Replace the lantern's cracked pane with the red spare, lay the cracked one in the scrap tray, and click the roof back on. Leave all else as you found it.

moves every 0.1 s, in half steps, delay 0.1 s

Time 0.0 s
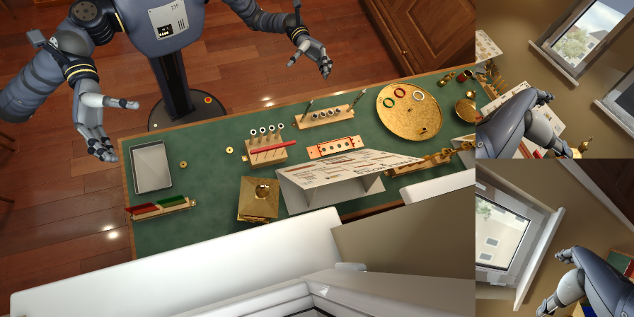C569 R445625312589501454456534416096t515488623i521606624m504606625r487607622l472604602e354667349 L562674395464500407409521535096t515512623i521394624m504394625r487393622l472396602e529731505

hold
R500494500 L500494500
R500482500e500482500 L500482500e500482500
R500466500e498466502 L500466500e498464502
R500454502e500454500 L500454502e500454500
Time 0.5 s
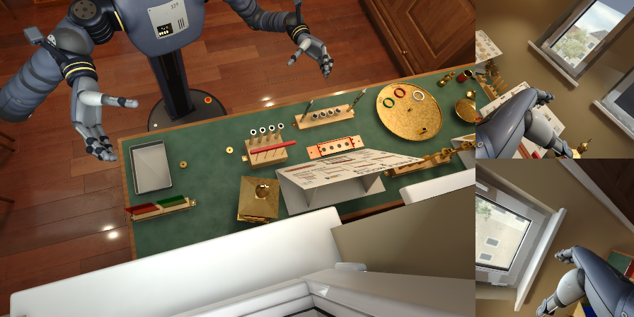C569 R445620311589501454456534416096t515488623i521606624m504606625r487607622l472604602e354663349 L562670395464500407409521535096t515512623i521394624m504394625r487393622l472396602e530727505

R500446502e505452497 L498446502e505456495
R500448500e505454497 L500448500e505458495
R500456498e502458498 L502456498e502458498
R500462500e500460500 L500462500e500458502
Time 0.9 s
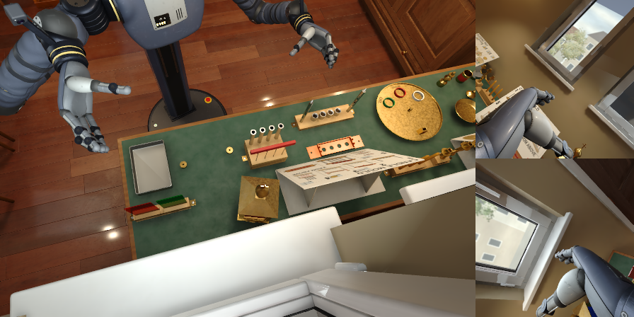C569 R445610312589501454456534416096t515488623i521606624m504606625r487607622l472604602e355653349 L562660395464500407409521535096t515512623i521394624m504394625r487393622l472396602e530718504

R500460502e500460500 L498460502e498460502
R498462502e498460502 L500462502e498460502
R500474500e493466505 L500474500e493462507
R500490500 L500490498
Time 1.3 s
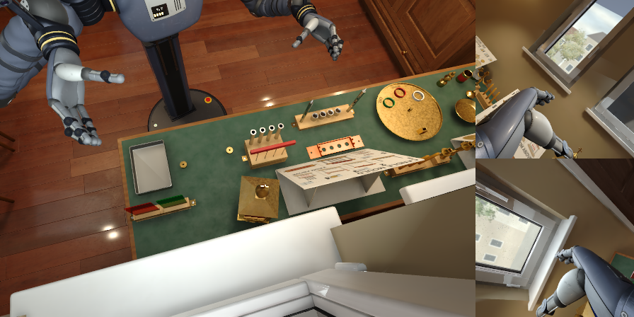C569 R445602312589501454456534417096t515488623i521606624m504606625r487607622l472604602e354645349 L562652396464500407409521535096t515512623i521394624m504394625r487393622l472396602e530709505

R500498500 L500498500
hold
hold
hold
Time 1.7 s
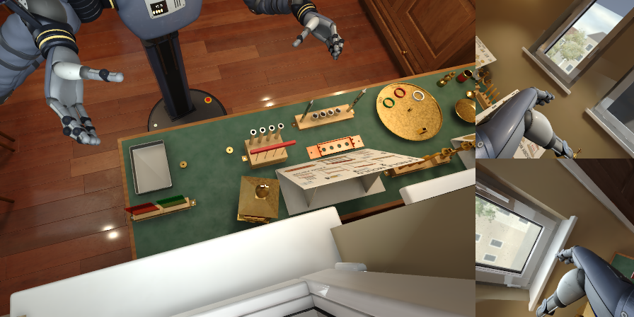C569 R445602312589501454456534416096t515488623i521606624m504606625r487607622l472604602e354644349 L562652395464500407409521535096t515512623i521394624m504394625r487393622l472396602e529708505

B501500498
B506500489
B513500476
R499502494 B516500470
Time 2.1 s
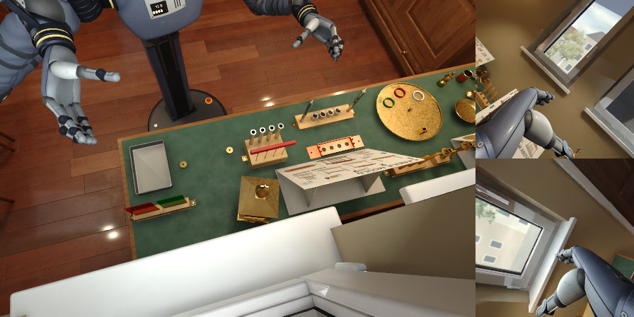C569 R441601310587501451454533418096t515488623i521606624m504606625r487607622l472604602e351644350 L561652390461500408410521538096t515512623i521394624m504394625r487393622l472396602e532708500

L500502490 B512500478
R501502496 L499500496
hold
hold
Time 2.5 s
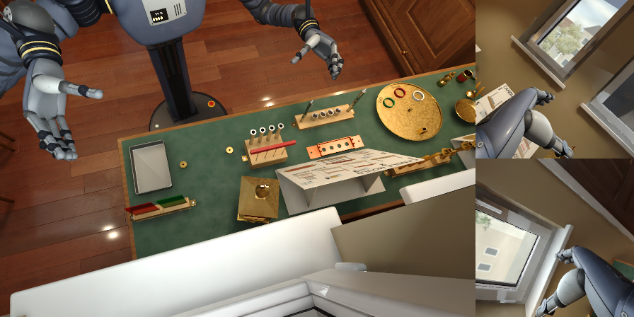C569 R437603305585501448451534420096t515488623i521606624m504606625r487607622l472604602e348645350 L559652380457500410412521542096t515512623i521394624m504394625r487393622l472396602e535708493

R500496508
hold
hold
hold
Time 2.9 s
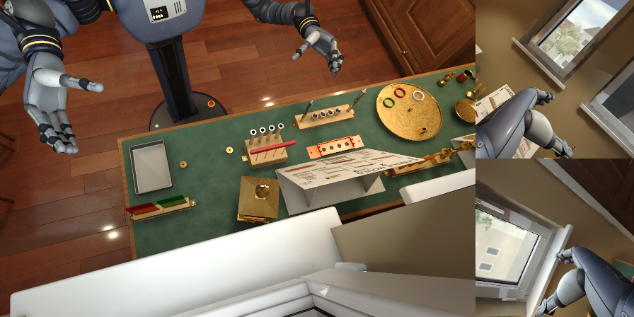C569 R437602306585501448451534420096t515488623i521606624m504606625r487607622l472604602e348644350 L559652381458500409411521541096t515512623i521394624m504394625r487393622l472396602e535708493

hold
hold
L502500502
L500500498
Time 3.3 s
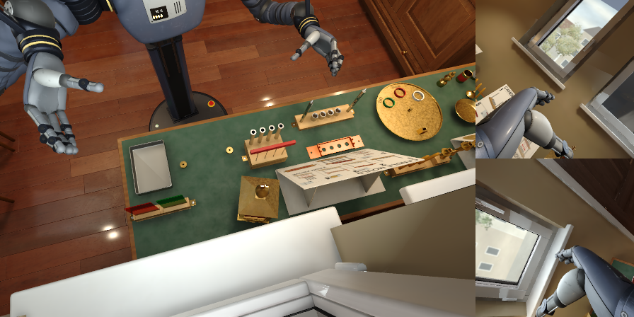C569 R437602307585501448451533420096t515488623i521606624m504606625r487607622l472604602e348644350 L559652382458500409411521541096t515512623i521394624m504394625r487393622l472396602e535708493

R504504499502498498500
R514508503505494497500
R523512509509488496500
R530516512514484493500e504498499
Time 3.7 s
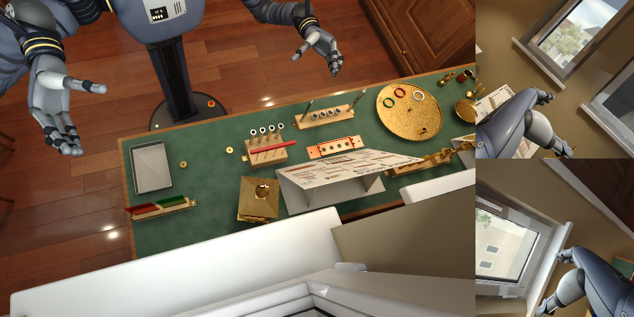C569 R440604307588501452455538419096t515488623i521606624m504606625r487607622l472604602e349645350 L559652381458500409411521541096t515512623i521394624m504394625r487393622l472396602e535708493

R538520514517480489500
R545524518521478486500e505502497
R552528525526474485500e505502497
R557528532530470482500e505504497 L500500500
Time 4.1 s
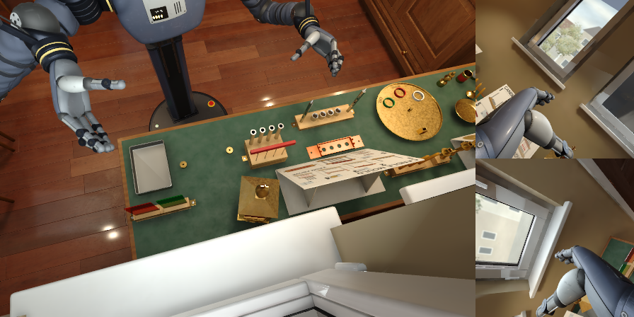C569 R450609312594498467473554420096t515488623i521606624m504606625r487607622l472604602e350646349 L559652381458500409411521541096t515512623i521394624m504394625r487393622l472396602e535708493

R559528541537468479500e507508495
R560526547542466476500e507512495
R561522551548464473500e507510495
R558518555555464469500e509512496
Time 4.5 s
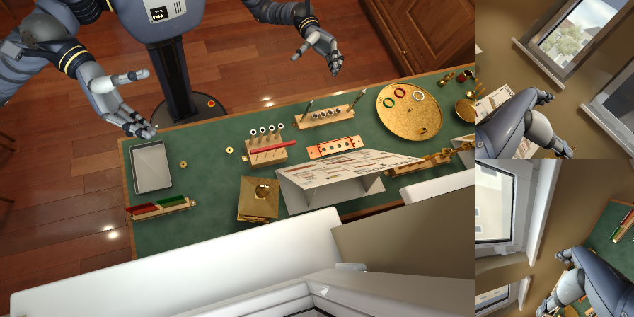C569 R463614323599488489503578438096t515488623i521606624m504606625r487607622l472604602e352647348 L559652381458500409411521541096t515512623i521394624m504394625r487393622l472396602e535708493

R553508558562466468500e511510494
R549500557568468467500e516510493
R544490554575470464500e511514494
R539482549581472464500e511516494
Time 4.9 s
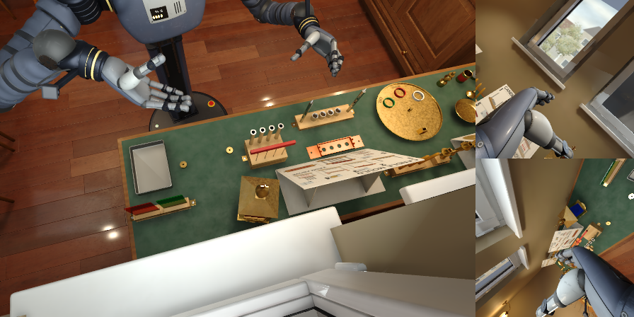C569 R474613335594465500535593487096t515488623i521606624m504606625r487607622l472604602e355650347 L559652381458500409411521541096t515512623i521394624m504394625r487393622l472396602e535708493

R531476537587474463500e515512495
R526470522591476464500e515514495
R522466504597480465500e515516495
R519466486603484466500e520518494
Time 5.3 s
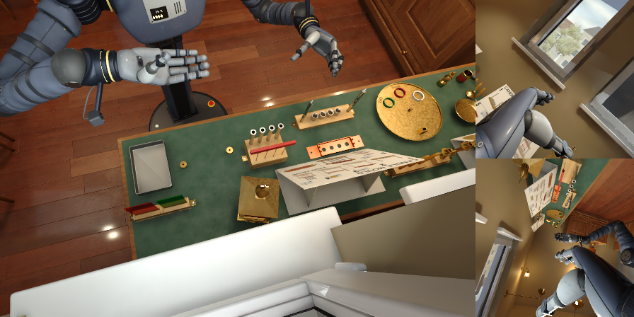C569 R480606340582446483554566552096t515488623i521606624m504606625r487607622l472604602e358653346 L559652381458500409411521541096t515512623i521394624m504394625r487393622l472396602e535708493

R517472465609488467500e520518494
R518482442616492465500e522526494
R518498422619500465500e530530494
R517518409617506469500
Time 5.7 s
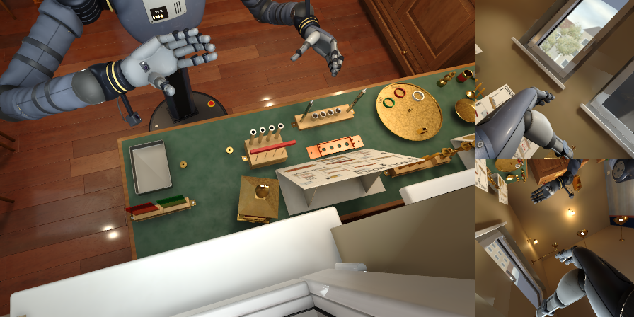C569 R483602327571459443558490581096t515488623i521606624m504606625r487607622l472604602e363657344 L559652381458500409411521541096t515512623i521394624m504394625r487393622l472396602e535708493

R515540407610510472500
R515562409607512475500e533534497
R515584417604516479500e535538499
R513602427602518482500e531534500
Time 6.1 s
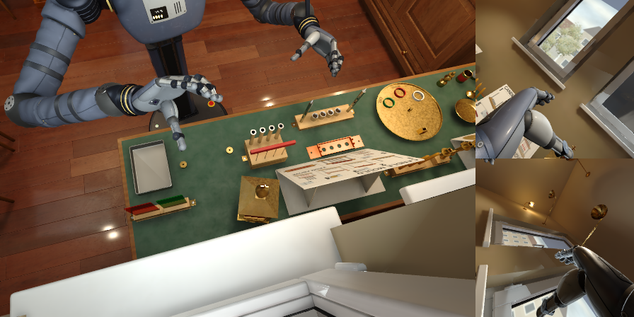C569 R486617306561504421555426539096t515488623i521606624m504606625r487607622l472604602e370663343 L559652381458500409411521541096t515512623i521394624m504394625r487393622l472396602e535708493

R510616441597520485500e528530502
R508628459594522491500e528530502
R505632475589522496500e526526503
R502634488584522497500e524524503
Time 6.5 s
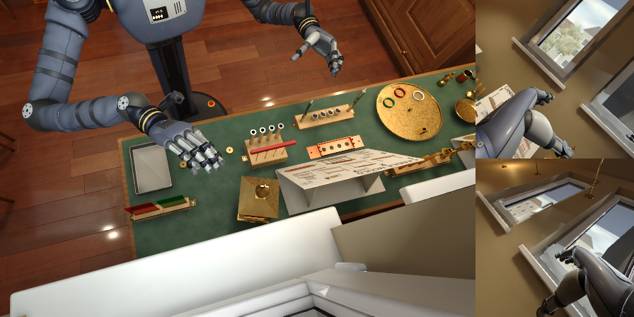C569 R488645297552553433550417473096t515488623i521606624m504606625r487607622l472604602e376670344 L559652381458500409411521541096t515512623i521394624m504394625r487393622l472396602e535708493

R498630500580524498500e524524505
R496628509575526501500e524522505
R492618517569528502500e522518504
R489608524565528501500e520518504
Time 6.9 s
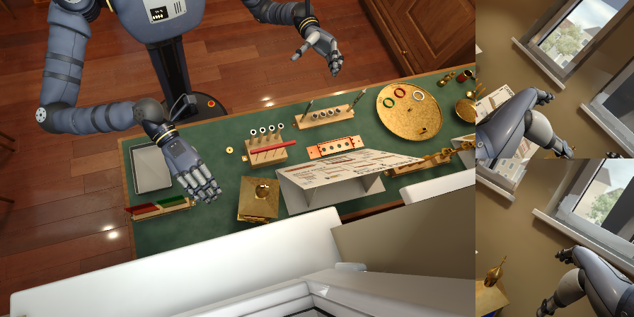C569 R487674300543583464539447425096t515488623i521606624m504606625r487607622l472604602e380675345 L559652381458500409411521541096t515512623i521394624m504394625r487393622l472396602e535708493

R487594526559528502500e517518506
R487582526553526503500e515516505
R487570526544526503500e513514505
R487558524536522503500e511512504
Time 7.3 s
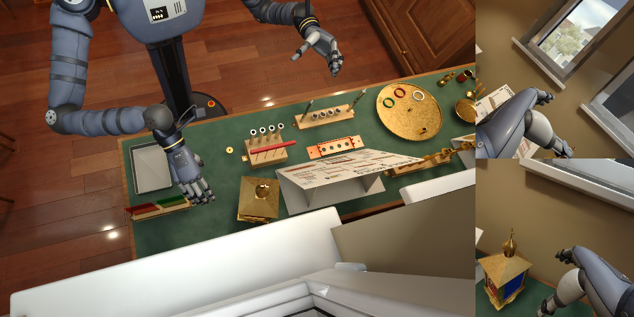C569 R483693306537592491522482404096t515488623i521606624m504606625r487607622l472604602e383678346 L559652381458500409411521541096t515512623i521394624m504394625r487393622l472396602e535708493

R490546520530518502500e507508504
R491532514522514502500e506504501
R494520511514510503500
R497510505
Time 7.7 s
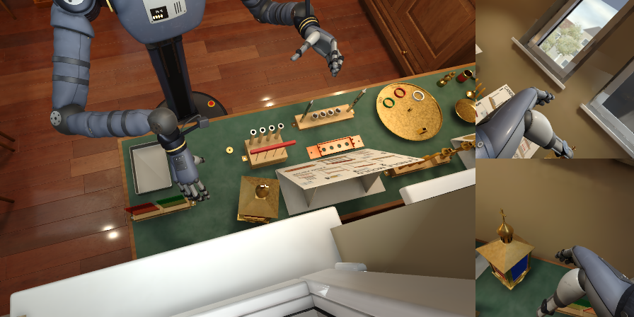C569 R481701310535593503511499401096t515488623i521606624m504606625r487607622l472604602e385680347 L559652381458500409411521541096t515512623i521394624m504394625r487393622l472396602e535708493

hold
hold
Rt500503501i500497501m500497500r500497500l500498501 L495498483505504495500t500497501i500503501m500503500r500503500l500502501
Rt500511501i500489501m500488500r500488500l500491504 L490498461511510488500t500489501i500511501m500512500r500512500l500509504
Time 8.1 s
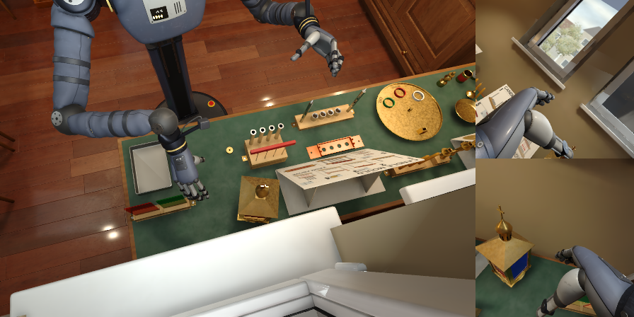C569 R481701311535594503511500401096t515488623i521605624m504606625r487606622l472604602e385680347 L559652380457502410412522543096t515512623i521395624m504394625r487394622l472396602e536708492

Rt500512501i500489501m500488500r500488500 L484498439518514481500t500488501i500511501m500512500r500512500
Rt500513500i500488500m500488500r500488500 L482500427523516478500t500487500i500512500m500512500r500512500
Rt500511500i500489500m500488500r500488500l501494503 L479502422523518476500t500489500i500511500m500512500r500512500l501506503
Rt500512500i500489500m500488500r500488500l501487503 L479504422523518476500t500489500i500511500m500512500r500512500l501511503
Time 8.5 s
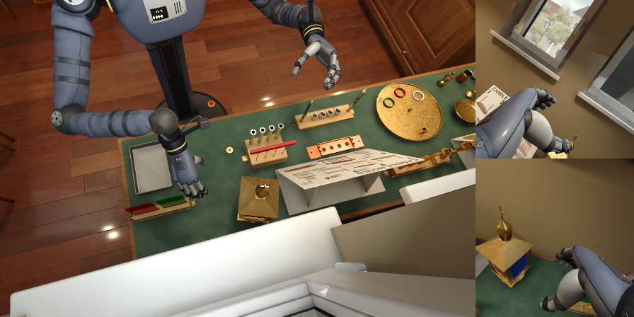C569 R481701310535594503511500401072t515504624i521590626m504591625r488591622l472595607e385680347 L555653366448522418422527557072t515496624i521410626m504409625r488409622l472405607e551699482

Rt500514500i500489500m500488500r500488500l501480503 L479508422523518476500t500486500i500506500m500504500r500507500l501509503
Rt500512500i500489500m500488500r500488500l500485501 L477512422524518474500t500497500i500501500m500502500r500502500l500506501
R500498500502500500500t500510500i500488500m500488500r500488500l500489500 L478516420524518474500t500491500i500505500m500504500r500501500l500502500
Rt500509500i500488500m500488500r500488500l500490500 L476518419523518476500t501477496i500514499m500510499
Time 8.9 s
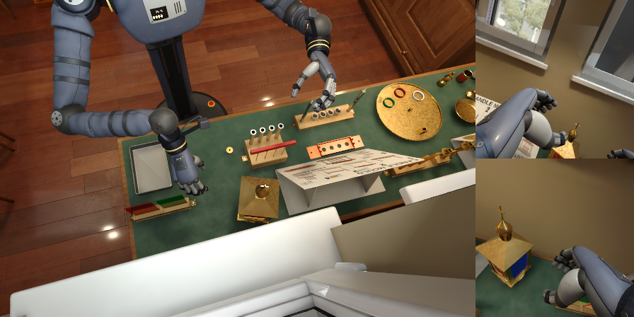C569 R481701311535594504511500401042t515518624i521576626m504575625r488575622l473576609e385680347 L550656349443546431436529571056t515487625i521416626m504416625r488416622l473415609e562688466

Rt500509500i500488500m500489500r500490500l500496500 L476522419523518476500t500496500i500503500m500501500
Rt500509500i500494500m500495500r500495500l500496500 L474526419524518474500t500508500i500497500m500498500
Rt500503500i500496500m500496500r500496500l500497500 L474530419524518474500i500492500
Rt500501500m500499500 L474534417523518476500
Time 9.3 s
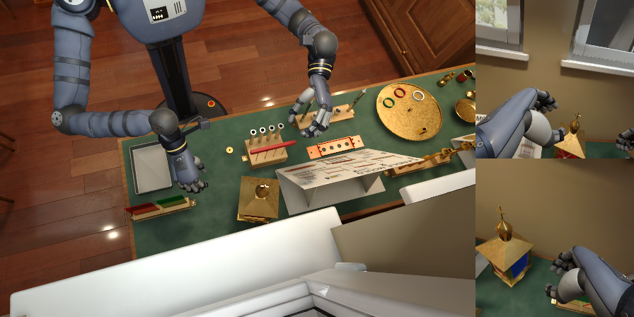C569 R481701311535594504511500401023t515527625i521565626m504566625r488566622l473569610e385680347 L545663332445566449452525584051t515485624i521419625m504418625r488417622l473415609e563681446

Rt500505498i500495499m500497499r500499500 L472538417523518476500t500504500
Rt500502500i500499500m500499500 L472540417524518474500
L472542419522518474500
Ri500502500 L473544425521518478500
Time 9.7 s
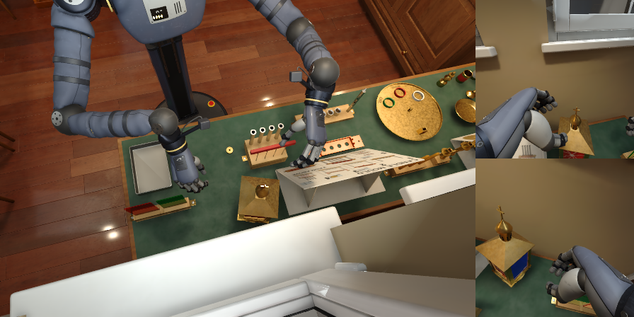C569 R481701310535594504511500401019t515529624i521563625m504564625r488565622l473567610e385680347 L540672315453583469468517593056t515489624i521418625m504418625r488417622l473415609e557672425

L478538440516514481500
L484528458511510486500
L490514478506504493500
L496504491
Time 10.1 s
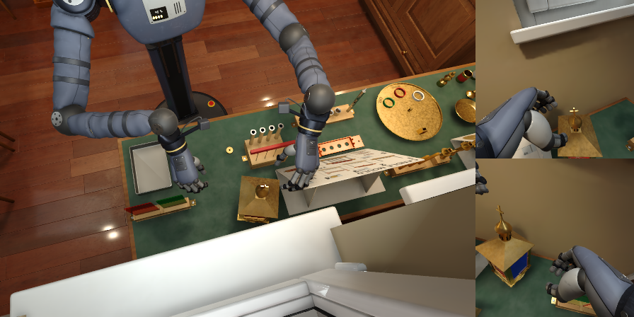C569 R481701310535594504511500401020t515529625i521564625m504564625r488565622l473567610e385680347 L537678306459589481477510597056t515489624i521418625m504418625r488417622l473415609e550666414

L500500498500500498500
R500500500 L500500500
hold
hold
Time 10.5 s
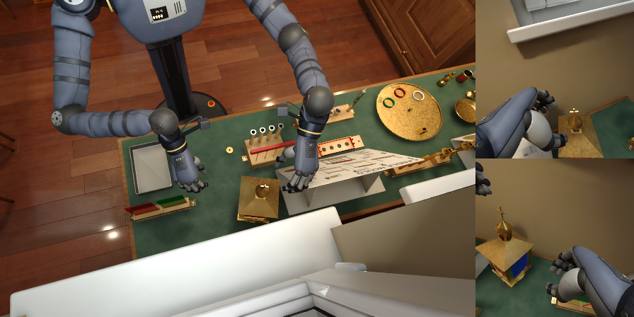C569 R481701310535594504511500401020t515529625i521564625m504564625r488565622l473567610e385680347 L537678306460590481477510597056t515489624i521418625m504418625r488417622l473415609e550666414

L491522494
L482544488
L477558485
L473562484
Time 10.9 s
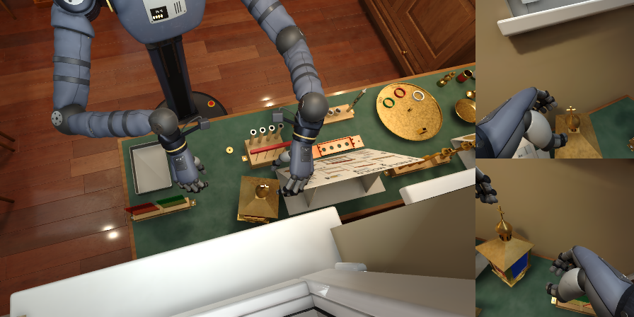C569 R481701310535594504511500401020t515529625i521564625m504564625r488565622l473567610e385680347 L534686304460590481477510597056t515489624i521418625m504418625r488417622l473415609e547669413

L472562486
L472558488
L478550489
L481544492
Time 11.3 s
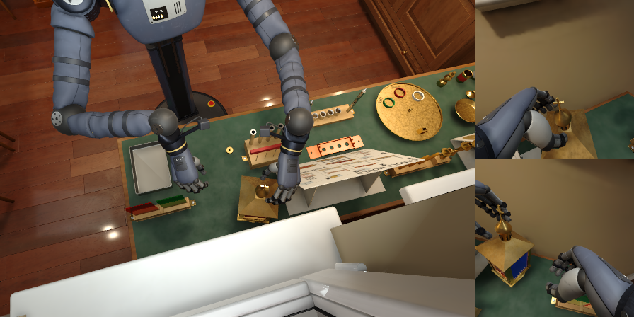C569 R481701310535594504511500401020t515529625i521564625m504564625r488565622l473567610e385680347 L528699301460590482477510597056t515489624i521418625m504418625r488417622l473415609e543674412

L489524496
L496508499
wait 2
Lt500495500i500505500m500505500r500505500l500505500
hold
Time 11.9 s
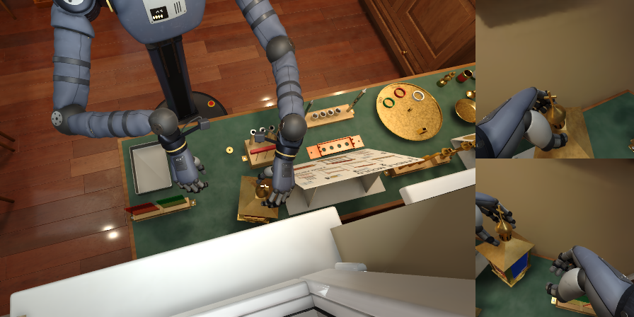C569 R481701310535594504511500401020t515529625i521564625m504564625r488565622l473567610e385680347 L527702300460590481477510597056t515489624i521418625m504418625r488417622l473416609e542676412

Lt500495500i500505500m500505500r500505500
Lt500496500i500505500m500505500r500505500l500504500
Lt500496500i500505500m500505500r500505500l500505500
Lt500496500i500505500m500505500r500505500
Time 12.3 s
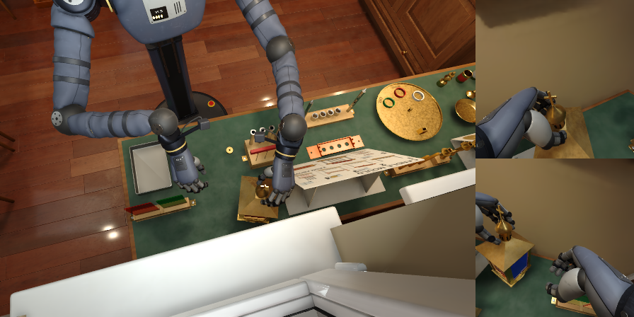C569 R481701310535594504511500401020t515529625i521564625m504564625r488565622l473567610e385680347 L527702300460590481477510597044t515483624i521424625m504424625r488424622l473422609e542676412

Lt500496500i500505500m500505500r500505500l500505500
Lt500496500i500504500m500505500r500505500l500505500
Lt500496500i500505500m500505500r500505500
L500500500t500496500i500505500m500505500r500505500l500505500
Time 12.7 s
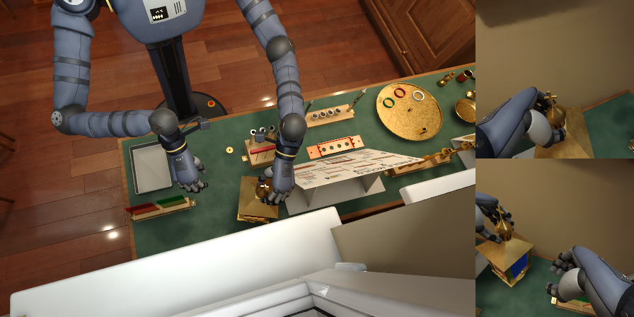C569 R481701310535594504511500401020t515529625i521564625m504564625r488565622l473567610e385680347 L527702300460590481477510597033t515478624i521430625m504431625r488430622l473428609e542676412

Lt500496500m500505500r500505500l500505500
Lt499496500i500499500m500505500r500505500l500505500
Lt499495500i500499500m500505500r500505500l500505500
Lt500498500m500505500r500505500l500505500
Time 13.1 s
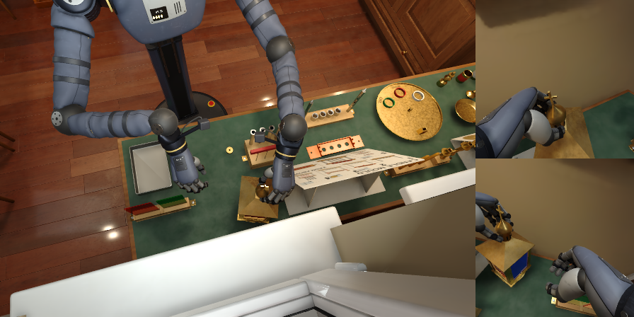C569 R481701310535594504511500401020t515529625i521564625m504564625r488565622l473567610e385680347 L527702300460590481477510597025t515474625i521432625m504436625r488436622l473434609e542676412

Lt500497499i500502499m500501499
Lt501492498i500505499m500502498
Lt501487497i500507499m500503498
Lt501486496i500507498m500504498
L500492500t501486496i500507498m500505498l500501500
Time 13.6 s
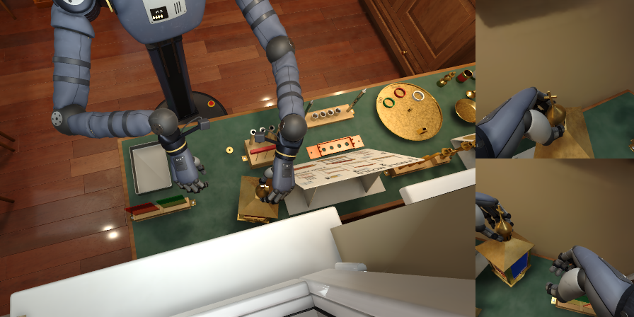C569 R481701310535594504511500401020t515529625i521564625m504564625r488565622l473567610e385680347 L527702300460590481477510597022t515472624i521433625m504437625r488440622l473438609e542676412

L500482500t501490498i500506499m500504499r500501500
L500470500t501489498m500505499
L500462500t501487497i499508499
L500468502t502485496i499508498
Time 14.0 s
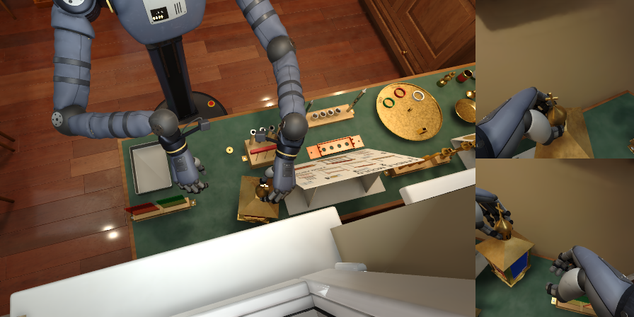C569 R482701310535594504511501401020t515529625i521564625m504564625r488565622l473567610e385680347 L527698300460590481477510597021t515472625i521434625m504438625r488441622l473439609e542674411

L500486502t502484495i499508498
hold
hold
hold
